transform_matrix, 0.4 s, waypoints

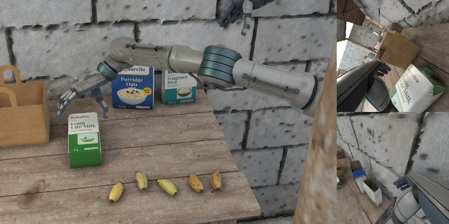R 510 -19 1078, 7 52 -85, 95 -29 -10, 93, tips 15 -10 122, 21 103 119, 4 105 123, -13 105 119, -28 101 98. L 693 469 901, -18 33 -93, -67 -73 -13, 93, tips 15 18 118, 21 -112 115, 4 -113 118, -13 -113 115, -28 -109 93. Camera -169 1142 1646, 52 -64 -56, -77 -64 2
right matrix: 0.299 0.952 0.069 0.510 0.803 -0.290 0.521 -0.019 0.516 -0.101 -0.851 1.078; gripper: 0.093; thumb: 0.015 -0.010 0.122; index: 0.021 0.103 0.119; middle: 0.004 0.105 0.123; ring: -0.013 0.105 0.119; little: -0.028 0.101 0.098
left matrix: 0.719 -0.672 -0.179 0.693 -0.600 -0.729 0.328 0.469 -0.351 -0.129 -0.927 0.901; gripper: 0.093; thumb: 0.015 0.018 0.118; index: 0.021 -0.112 0.115; middle: 0.004 -0.113 0.118; ring: -0.013 -0.113 0.115; little: -0.028 -0.109 0.093

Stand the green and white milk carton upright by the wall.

right matrix: 0.299 0.952 0.068 0.510 0.803 -0.290 0.521 -0.018 0.516 -0.102 -0.851 1.078
left matrix: 0.727 -0.664 -0.175 0.700 -0.596 -0.737 0.319 0.474 -0.341 -0.128 -0.931 0.834; thumb: 0.015 0.018 0.117
